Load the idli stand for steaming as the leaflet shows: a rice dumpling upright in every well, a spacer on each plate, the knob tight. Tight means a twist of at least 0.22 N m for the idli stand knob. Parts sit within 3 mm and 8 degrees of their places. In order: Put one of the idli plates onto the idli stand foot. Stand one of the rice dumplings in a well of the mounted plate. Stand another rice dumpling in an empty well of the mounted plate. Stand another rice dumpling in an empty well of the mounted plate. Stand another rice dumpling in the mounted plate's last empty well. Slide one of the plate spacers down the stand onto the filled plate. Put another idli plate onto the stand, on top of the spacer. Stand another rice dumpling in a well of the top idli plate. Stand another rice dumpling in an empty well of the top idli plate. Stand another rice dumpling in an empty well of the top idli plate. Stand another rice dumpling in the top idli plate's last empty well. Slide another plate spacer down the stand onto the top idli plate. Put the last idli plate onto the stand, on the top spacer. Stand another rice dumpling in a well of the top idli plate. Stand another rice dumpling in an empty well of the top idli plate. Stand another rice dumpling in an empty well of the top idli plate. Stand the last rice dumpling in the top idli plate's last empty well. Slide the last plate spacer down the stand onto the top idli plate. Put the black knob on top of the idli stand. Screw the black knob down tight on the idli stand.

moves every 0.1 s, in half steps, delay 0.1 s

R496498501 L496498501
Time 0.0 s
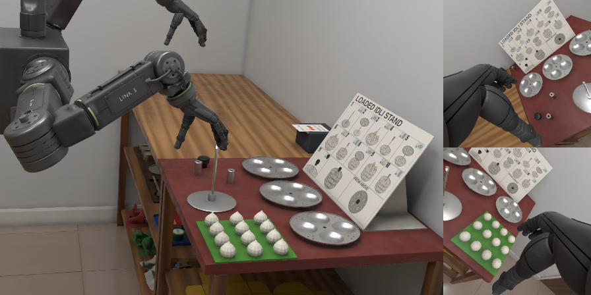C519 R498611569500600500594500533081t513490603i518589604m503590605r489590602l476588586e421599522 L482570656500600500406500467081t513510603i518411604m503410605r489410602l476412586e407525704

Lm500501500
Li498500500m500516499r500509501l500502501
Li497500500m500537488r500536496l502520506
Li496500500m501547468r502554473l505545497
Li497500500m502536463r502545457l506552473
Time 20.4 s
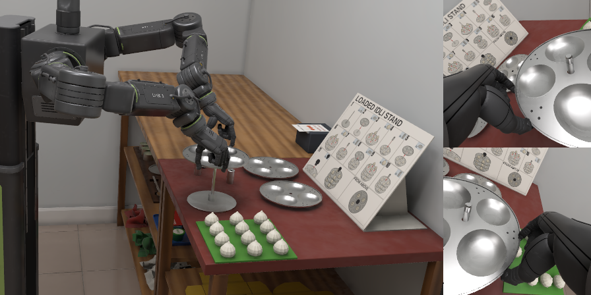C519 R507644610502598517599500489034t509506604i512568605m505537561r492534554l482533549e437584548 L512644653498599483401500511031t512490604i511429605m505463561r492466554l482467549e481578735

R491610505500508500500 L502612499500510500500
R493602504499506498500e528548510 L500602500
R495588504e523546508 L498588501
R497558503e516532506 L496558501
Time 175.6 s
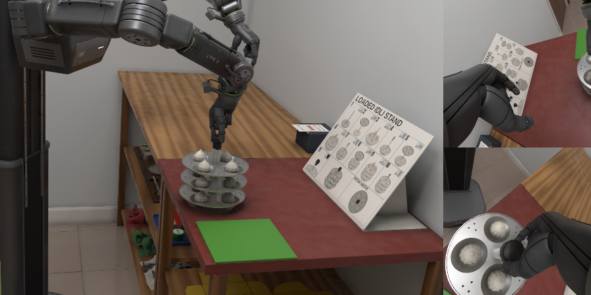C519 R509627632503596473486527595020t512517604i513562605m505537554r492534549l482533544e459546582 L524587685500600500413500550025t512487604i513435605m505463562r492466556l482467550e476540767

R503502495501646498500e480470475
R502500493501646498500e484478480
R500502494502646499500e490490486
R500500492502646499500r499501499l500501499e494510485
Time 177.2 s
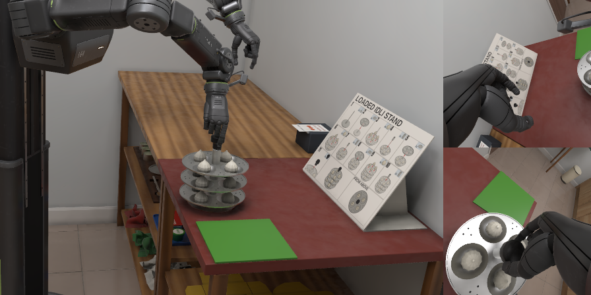C519 R510627631503596527495527404021t512517604i513562605m505538553r491536547l482535542e464540597 L525587685500600500413500550025t512487604i513435605m505463562r492466556l482467550e476540767

R492500502499600502500e510500543
R494500502498556501500e505500526
hold
Rt503517496
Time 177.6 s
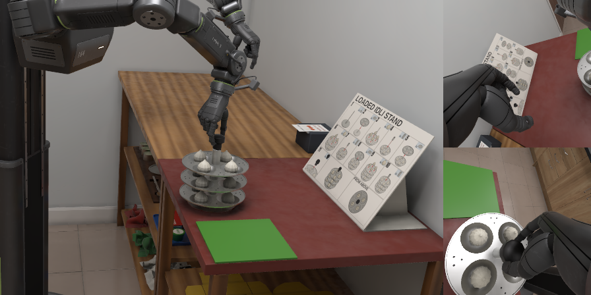C519 R509627631515596522447526419021t512516604i513562605m505538553r491536547l482535542e465540601 L525587685500600500413500550025t512487604i513435605m505463562r492466556l482467550e476540767

hold
hold
R498498499t501509499i501491499
R498496499502496499500t499500500i500499500
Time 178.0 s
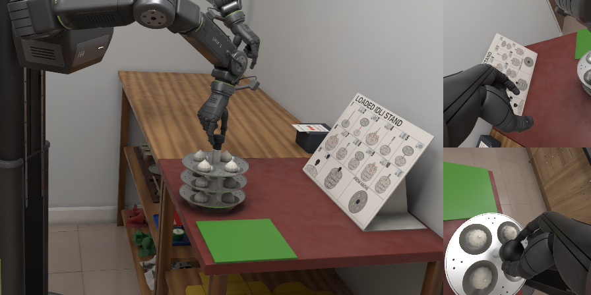C519 R509627631516597521445526421021t513516604i513562605m505538553r491536547l482535542e465540602 L524587685500600500414500550025t512487604i513435605m505463562r492466556l482467550e476540767

R499496498502470499500t499499500i500501500
R499498498502438499500t499498500i500501500e494484495
R501498498500400500500t499498500i500501500
R501498498500374500500t500497500i501502500
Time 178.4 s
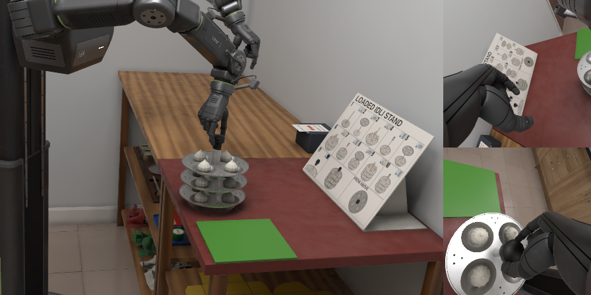C519 R509627631511596524462527411024t512514604i512565605m505538553r491536547l482535542e464537601 L525587685500600500413500550025t512487604i513435605m505463562r492466556l482467550e476540767

R502498499500358500500t500496500i500505500m500499503r500500502l500499503e486496454
R502498499500352500500i500504500m500499506r500499503e483518428
R502498501500352500500i500502500m500499506r500498506l501498505e479534414
R502498501502352499500m500500505l500499502
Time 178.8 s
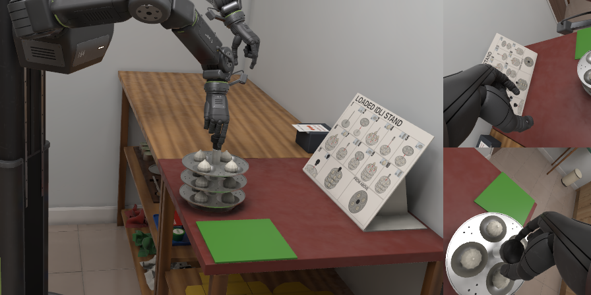C519 R510626631490596525537527411029t512511604i512569605m505536557r491535549l481534545e462538592 L524587685500600500414500550025t512487604i513435605m505463562r492466556l482467550e476540767

R501498502501352498500m500500504r500500503
R499500504501350498500r500500502l500500501e475508445
R499498504501350498500
R497498505502352499500r500500502
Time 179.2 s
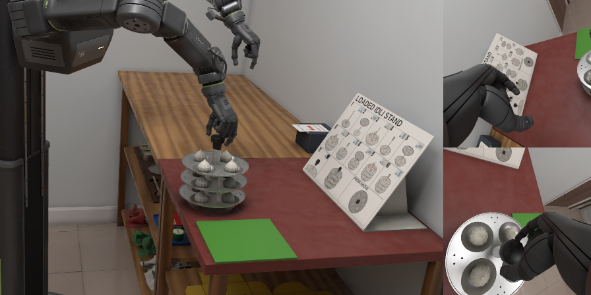C519 R510627631474596509591527470030t512510604i513569605m505536562r491534554l481533547e458540581 L524587685500600500413500550025t512487604i513435605m505463562r492466556l482467550e476540767

R497498505502352499500l501500501
R497498503502352499500l501500501e488538468
R497500503502352499500l500500501
R496498501502352499500l500500501
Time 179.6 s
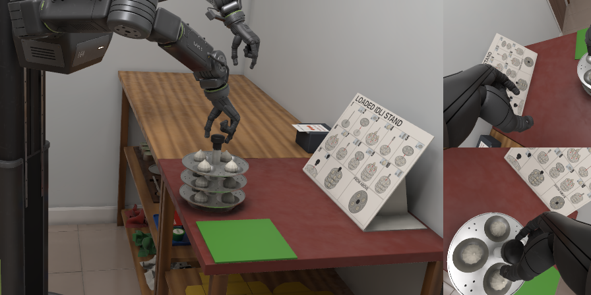C519 R509626632476596486583528549030t512510604i513569605m505536562r491534555l482533549e455545576 L525587685500600500413500550025t512487604i513435605m505463562r492466556l482467550e476540767

R494500502504350499500l500500501
R492500502504350501500e510564514
R490500501502348501500e522548531
R492498500502348501500e526532545
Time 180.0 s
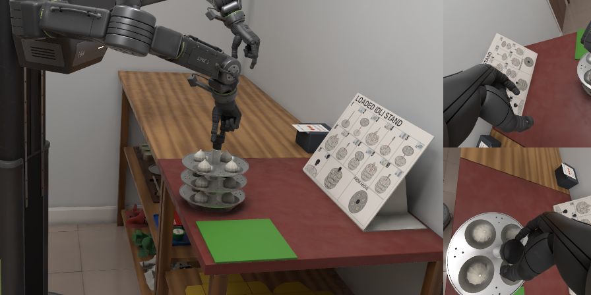C519 R509626631494596473518527594030t512510604i513569605m505536562r491534555l482533550e457556576 L524587685500600500413500550025t512487604i513435605m505463562r492466556l482467550e476540767

R492498500502350499500e533512557
R492498500502350499500e535482571 Le503500497
R493498498500350500500e536462579
R494498495500350500500e532458580
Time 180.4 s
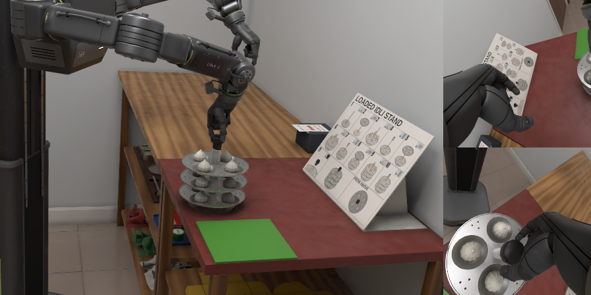C519 R509627632516596479440526576030t512510604i513569605m505536562r491534555l482533550e462555586 L525587685500600500413500550025t512487604i513435605m505463562r492466556l482467550e476540767

R496498493498350501500e525456578
R496496493498350501500e520452575
R497496490498350501500e513450567
R499496490498358501500e506458550
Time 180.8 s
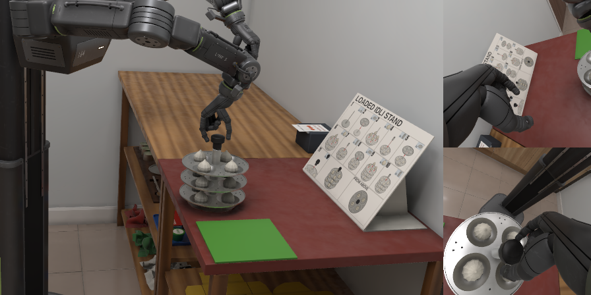C519 R509627632527596499404527504030t512510604i513569605m505536562r491534555l482533550e465547597 L525587685500600500413500550025t512487604i513435605m505463562r492466556l482467550e476540767

R500498492498398501500e503474532
R498498494498442501500
hold
hold
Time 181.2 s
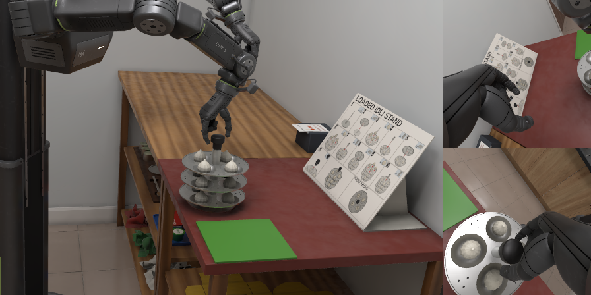C519 R509626631523597513415526455030t512510604i513569605m505536562r491534555l482533550e465543601 L524587685500600500413500550025t512487604i513435605m505463562r492466556l482467550e476540767

hold
hold
R496498499499502498500t500505500i500495500
hold
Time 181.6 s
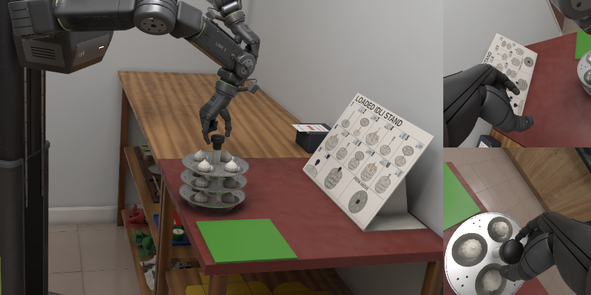C519 R509626631523597513416526452029t512511604i513568605m505536562r491534555l482533550e465543601 L525587685500600500413500550025t512487604i513435605m505463562r492466556l482467550e476540767

R497498497500504500500t500505500i500495500
R497500497500506500500t500504500i500495500
R498500499500508500500t500504500i500499500
R498500499500508500500t500502500i500497500
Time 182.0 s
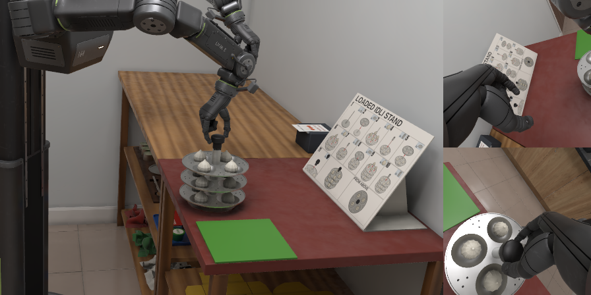C519 R509626631523597512415526454022t512515605i513564606m505536562r491534555l482533550e465543601 L524587685500600500413500550025t512487604i513435605m505463562r492466556l482467550e476540767

R498498499500508500500t501508498i501491498m500500499r500500499l501500499
R498500499500512500500t502514497i502484497m500500497r500500497l501500498
R496502499500530500500t502516497i502483496
R496504501500552500500t503517497i502483496m500500497l501500498e499510498
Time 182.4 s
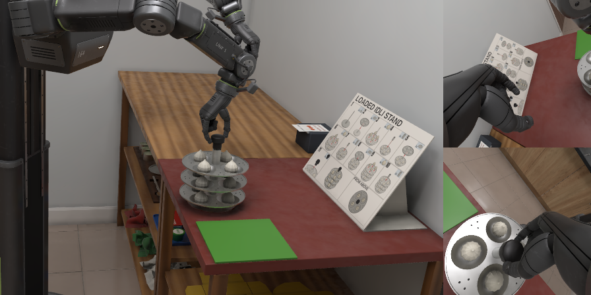C519 R509626631524597510413526459020t512517604i513562605m505536560r491534554l482533548e466543601 L525587685500600500413500550025t512487604i513435605m505463562r492466556l482467550e476540767

R497504503499588498500m500500497r500500498l500500498
R497502503499616498500t503517496r500500498
R499502504502636499500m500500497r500500498l500500498
R501502502502644499500e488528445
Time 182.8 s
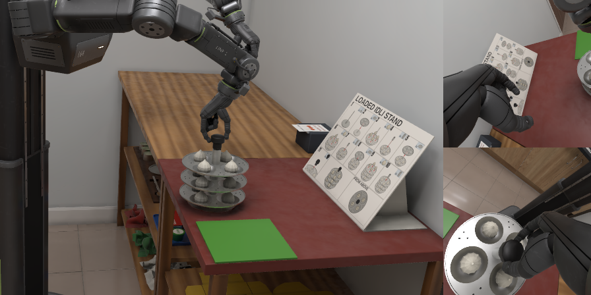C519 R509627632526596495405527515020t512516604i514562605m505536557r491534551l482533546e465546597 L524587685500600500414500550025t512487604i513435605m505463562r492466556l482467550e476540767

R501502502502648499500i501484496m500500498r500500498l500501498e482532432
R502502501502648499500
R502502499502650499500m500501498r500501498e473514431
R504502499502650499500
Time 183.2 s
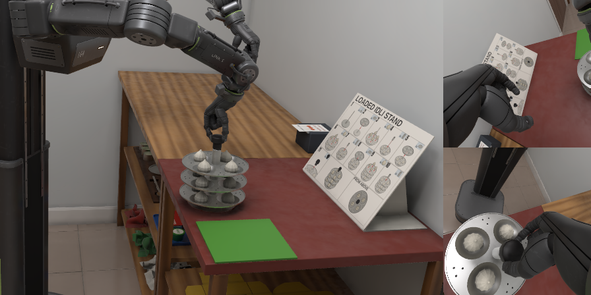C519 R509627632514596477448527581020t512517604i513562605m505537554r492534549l482534544e462549587 L524587685500600500413500550025t512487604i513435605m505463562r492466556l482467550e476540767

R504502499502650499500
R503502497502648499500m500501499r500501499l500501499
R503502495501648498500e479466473
R500502494501648498500e482480474
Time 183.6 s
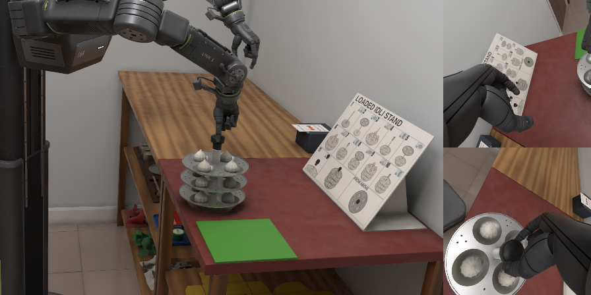C519 R510627632495596473516527595021t512517604i513562605m505538553r492535548l482535543e459545581 L524587685500600500413500550025t512487604i513435605m505463562r492466556l482467550e476540767

R500502494502648499500e484498473
R500502494502648499500e492498488
R498502494501648498500e501498502
R498502492499648498500e507504510
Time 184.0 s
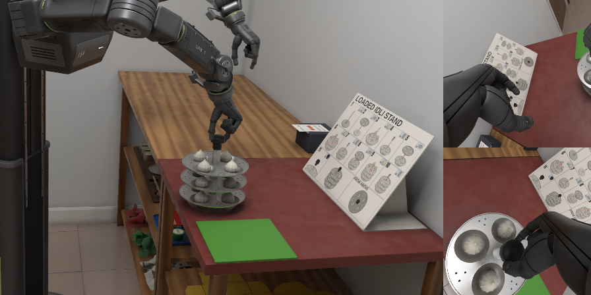C519 R510627631476596486582527551021t512517604i513562605m505538553r492535548l482535543e456542577 L525587685499600500413500550025t512487604i513435605m505463562r492466556l482467550e476540767

R496502493499648498500e516504525
R496502493499648498500e521502536
R494502493498648499500
R494502493498648499500
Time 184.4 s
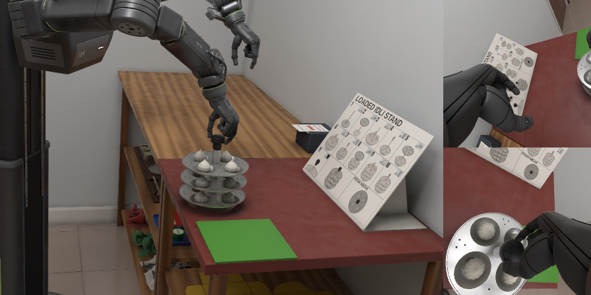C519 R510627631475596512589527464021t512517604i513562605m505538553r492535548l482535543e458542581 L524587685500600500413500550025t512487604i513435605m505463562r492466556l482467550e476540767

R492502494498648501500e530508558
R493502496498648501500e528508560
R491502497498648501500e526496567
R491502498498648501500e523490572
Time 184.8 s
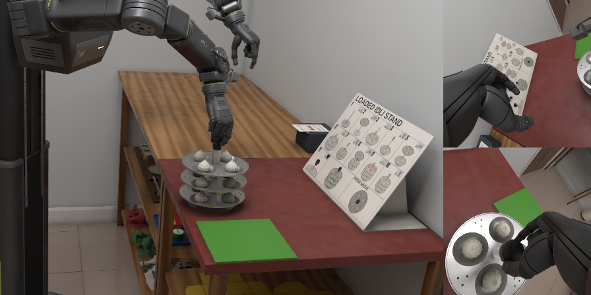C519 R510627631492596526532527409021t512517604i513562605m505538553r492535548l482535543e462542590 L524587685500600500413500550025t512487604i513435605m505463562r492466556l482467550e476540767

R490502501498648501500e521490571
R492502500499640502500e517494564
R494502500498602501500e512498547
hold
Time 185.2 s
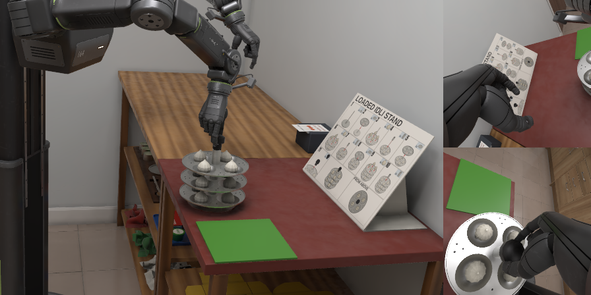C519 R509627631512596524459526413021t512517604i513562605m505538553r492535548l482535543e465540600 L524587685500600500413500550025t512487604i513435605m505463562r492466556l482467550e476540767

R496502499500522500500
hold
R498502499
hold
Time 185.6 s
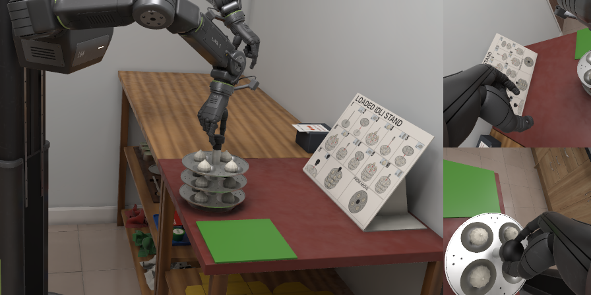C519 R509627631514597522451526417021t512517604i513562605m505538553r492535548l482535543e465540601 L524587685500600500413500550025t512487604i513435605m505463562r492466556l482467550e476540767

R498500499t502509499i501492499
R498498499t501500500i500499500
R498496499500484500500t500499500i500501500
R499496498500454500500t500498500i500501500
R499498498500418500500t500498500i500502500
R501498498500386500500t500497500i500502500e491480482
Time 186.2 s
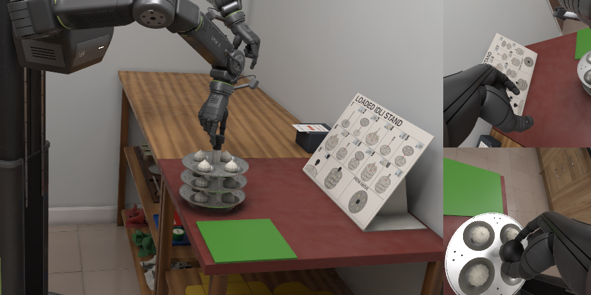C519 R510627631509597524469526409025t512514604i513564605m505538553r492535548l482535543e464539600 L525587685499600500413500550025t512487604i513435605m505463562r492466556l482467550e476540767

R502498499502366499500t500496500i500505500m500499504r500499502l500499502e487488462
R502498499500356500500i500504500m500498506r500497503l501498503e482504439
R501498502500354500500i500502500m500498506r500499505l501498505e480532418
R502500501500352500500m500500505l500499502
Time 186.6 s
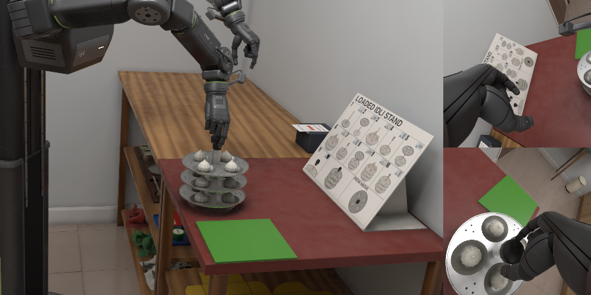C519 R509627631488596524543526414029t512511604i513569605m505536558r492533551l482533546e462538592 L524587685500600500414500550025t512487604i513435605m505463562r492466556l482467550e476540767

R502498501502352499500m500500504r500500502l500500502
R501500502501352498500r500500502l500500501
R499498504501352498500t501500500l501499502e474510447
R497500505502352499500r500500502l500500501
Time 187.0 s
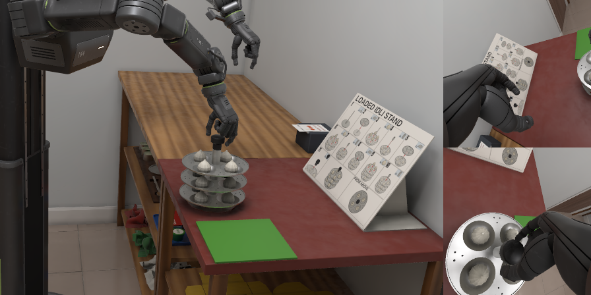C519 R510627631474596507593527475029t512510604i513569605m505536562r492534554l482533548e458541581 L525587685500600500413500550025t512487604i513435605m505463562r492466556l482467550e476540767

R497498503502352499500l500500502
R497498503502354499500r500500501
R496498501502354499500e493546475
R496500501502354499500
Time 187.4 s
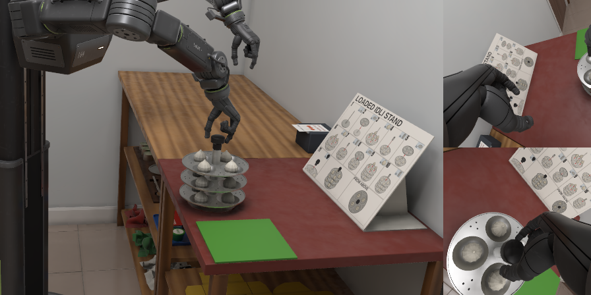C519 R509626632476596487585528545030t513510604i513569605m505536562r492534555l482533550e455544576 L524587685500600500413500550025t512487604i513435605m505463562r492466556l482467550e476540767

R494500502504352499500
R492500502504352501500e509564508
R492500502504350501500e518556526
R492498500502350501500e528536544
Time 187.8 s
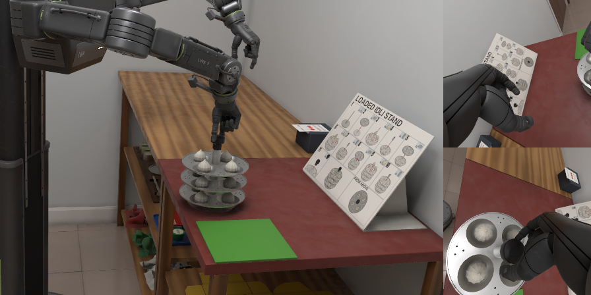C519 R509627631493596474524527593029t513510604i513569605m505536562r492534555l482533550e455554574 L524587685500600500413500550025t512487604i513435605m505463562r492466556l482467550e476540767

R492498500502350499500e530524552
R492498500502350499500e536492565
R491500498500352500500e537470575 Le503498495
R493498496500352500500e537454583
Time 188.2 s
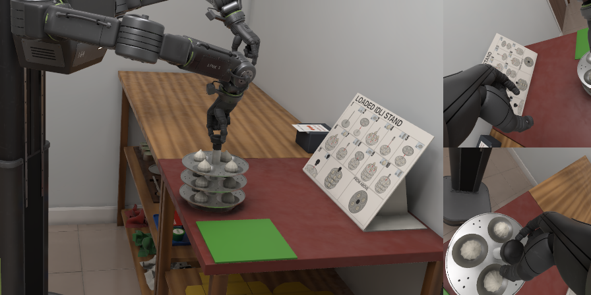C519 R509627632517597480437526573029t513510604i513569605m505536562r492534555l482533550e461556584 L525587685500600500413500550025t512487604i513435605m505463562r492466556l482467550e476540767

R494498495498352501500e531454583
R498496492498352501500e521448577
R498496492498352501500e515448571
R499496490498352499500e511452559
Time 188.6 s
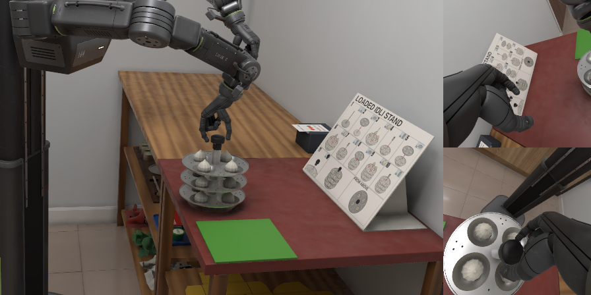C519 R509627632526596500404526502029t513510604i513569605m505536562r492534555l482533550e465548596 L525587685500600500413500550025t512487604i513435605m505463562r492466556l482467550e476540767

R497498490498376501500e505468538
R498498492498420501500e502482522
hold
hold
